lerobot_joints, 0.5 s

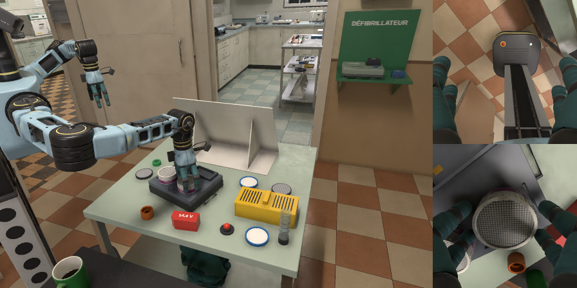R joints 88 83 -96 98 89 -83 119, 435 -455 80, 0 0 -100, -25 -97 0, 70, tips 18 -43 131, 19 44 131, -19 43 131, -19 -44 131. L joints 112 44 -86 126 -66 96 -6, 332 107 248, 0 0 -100, 0 -100 0, 112, tips 19 66 131, 19 -66 131, -19 -66 131, -19 66 131. Torso joints 707. Base. Camera 91 -1162 632, 49 73 -47, 82 -58 -5
{"right_j1.pos": 88.3, "right_j2.pos": 82.6, "right_j3.pos": -95.5, "right_j4.pos": 97.5, "right_j5.pos": 88.7, "right_j6.pos": -82.6, "right_j7.pos": 119.4, "right_grip.pos": 63, "right_thumb_x.pos": 18.5, "right_thumb_y.pos": -42.9, "right_thumb_z.pos": 131.3, "right_index_x.pos": 18.6, "right_index_y.pos": 43.5, "right_index_z.pos": 130.8, "right_middle_x.pos": -18.6, "right_middle_y.pos": 43.4, "right_middle_z.pos": 130.9, "right_ring_x.pos": -18.6, "right_ring_y.pos": -43.6, "right_ring_z.pos": 130.9, "left_j1.pos": 111.8, "left_j2.pos": 43.7, "left_j3.pos": -86.4, "left_j4.pos": 126.0, "left_j5.pos": -66.2, "left_j6.pos": 95.5, "left_j7.pos": -6.0, "left_grip.pos": 100, "left_thumb_x.pos": 18.6, "left_thumb_y.pos": 66.1, "left_thumb_z.pos": 131.0, "left_index_x.pos": 18.6, "left_index_y.pos": -66.0, "left_index_z.pos": 131.1, "left_middle_x.pos": -18.6, "left_middle_y.pos": -66.0, "left_middle_z.pos": 131.1, "left_ring_x.pos": -18.6, "left_ring_y.pos": 66.1, "left_ring_z.pos": 131.0, "t1.pos": 707.1, "forward.pos": 0.0, "left.pos": 0.0, "turn_left.pos": 0.0}

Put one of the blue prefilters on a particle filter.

{"right_j1.pos": 92.0, "right_j2.pos": 84.0, "right_j3.pos": -90.0, "right_j4.pos": 91.4, "right_j5.pos": 82.8, "right_j6.pos": -88.1, "right_j7.pos": 121.4, "right_grip.pos": 63, "right_thumb_x.pos": 18.4, "right_thumb_y.pos": -42.9, "right_thumb_z.pos": 131.3, "right_index_x.pos": 18.6, "right_index_y.pos": 43.5, "right_index_z.pos": 130.9, "right_middle_x.pos": -18.6, "right_middle_y.pos": 43.3, "right_middle_z.pos": 130.9, "right_ring_x.pos": -18.6, "right_ring_y.pos": -43.4, "right_ring_z.pos": 130.9, "left_j1.pos": 111.8, "left_j2.pos": 43.6, "left_j3.pos": -86.4, "left_j4.pos": 125.9, "left_j5.pos": -66.2, "left_j6.pos": 95.5, "left_j7.pos": -6.0, "left_grip.pos": 100, "left_thumb_x.pos": 18.6, "left_thumb_y.pos": 66.1, "left_thumb_z.pos": 131.0, "left_index_x.pos": 18.6, "left_index_y.pos": -66.0, "left_index_z.pos": 131.1, "left_middle_x.pos": -18.6, "left_middle_y.pos": -66.0, "left_middle_z.pos": 131.1, "left_ring_x.pos": -18.6, "left_ring_y.pos": 66.1, "left_ring_z.pos": 131.0, "t1.pos": 707.1, "forward.pos": -0.1, "left.pos": -0.1, "turn_left.pos": 0.0}
